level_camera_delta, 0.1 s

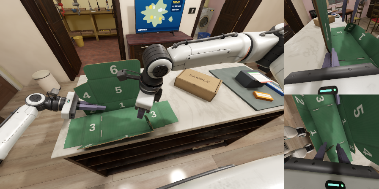R -2 373 262, -14 98 14, 25 -10 96, 42. L -207 436 331, 88 42 22, 24 0 -97, 3. Base. Head -14 46. Camera 1346, 0 72 70, 100 0 0

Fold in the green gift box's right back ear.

R526487527493504508500 L500501500501500500497 B500500500 E501500
